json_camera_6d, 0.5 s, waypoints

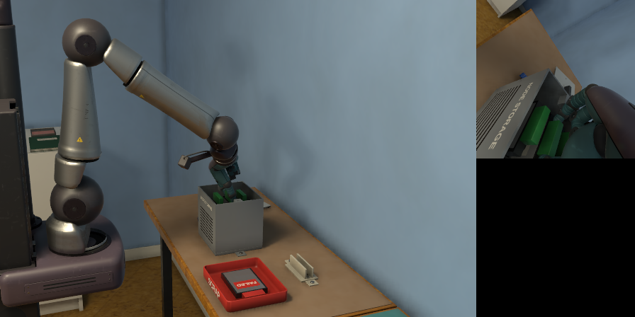R -24 94 1480, 31 86 40, -35 -29 89, 27, tips 14 18 124, 14 75 125, 7 45 63, -10 43 56, -22 42 50. Camera 1493, 1 -96 -29
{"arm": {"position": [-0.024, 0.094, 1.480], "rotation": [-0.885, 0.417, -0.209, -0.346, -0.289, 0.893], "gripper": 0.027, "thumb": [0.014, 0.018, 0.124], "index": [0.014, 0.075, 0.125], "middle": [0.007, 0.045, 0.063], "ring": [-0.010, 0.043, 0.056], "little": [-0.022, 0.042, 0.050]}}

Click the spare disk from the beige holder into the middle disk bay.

{"arm": {"position": [-0.026, 0.109, 1.484], "rotation": [-0.885, 0.417, -0.208, -0.346, -0.288, 0.893], "gripper": 0.011, "thumb": [0.016, 0.044, 0.118], "index": [0.018, 0.048, 0.118], "middle": [0.007, 0.044, 0.064], "ring": [-0.010, 0.043, 0.056], "little": [-0.021, 0.042, 0.050]}}
